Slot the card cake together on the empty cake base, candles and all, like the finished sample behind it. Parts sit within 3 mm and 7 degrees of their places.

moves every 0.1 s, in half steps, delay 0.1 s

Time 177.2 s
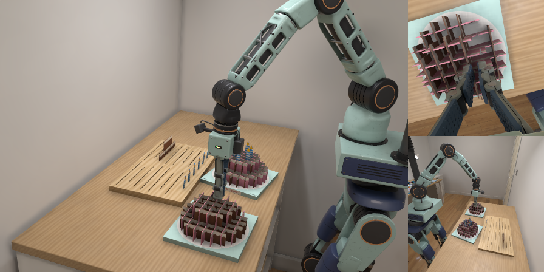C522 R523644494500600500534500594010e578512523

R484476539500482500500
R474476563500472500500
R466484579500466500500
R463492587500462500500
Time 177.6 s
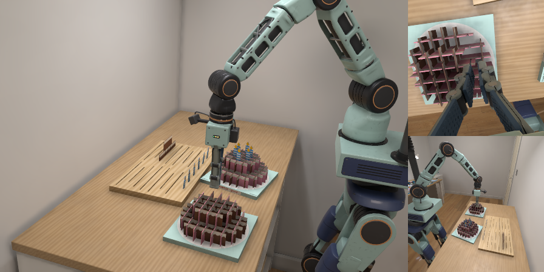C522 R519640504500600500519500598010e579510529

R462498589501462498500
R462498589503462500500
R462500589502462501500
R464500590500462500500
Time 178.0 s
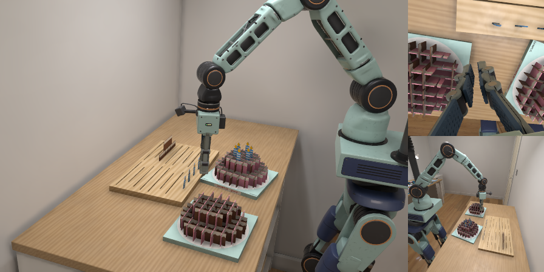C522 R510639523500600500490500600010e576512540

R464500590500462500500
R462500592500462500500
R462500589502462501500
R463500587502462501500
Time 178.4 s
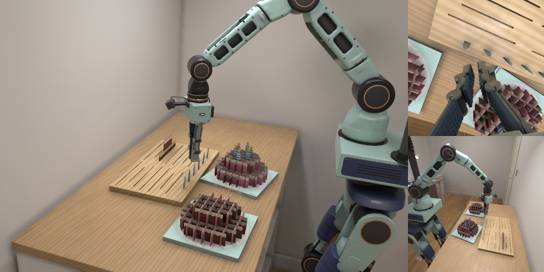C522 R502639543500600500462500593010e572515552

R463500587501462498500
R464500590501462498500
R462502592502462501500
R464500590502462501500
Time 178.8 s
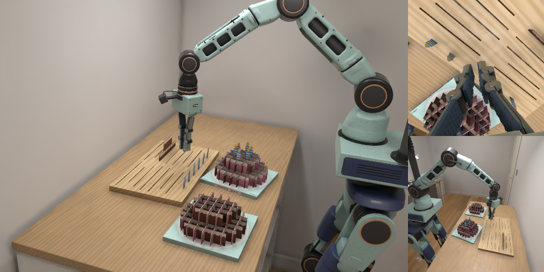C522 R494639562501600500437500578010e569521563

R463500587500462500500
R462502589500462500500
R464504590502462501500
R463506587502462501500
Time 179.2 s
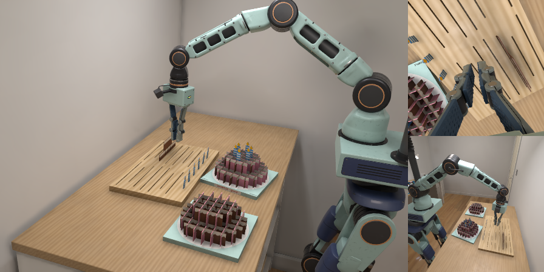C522 R485639583500600500416501554010e565533576

R464512583500464500500
R468518573500468500500
R479518551502478501500
R488514529502486501500
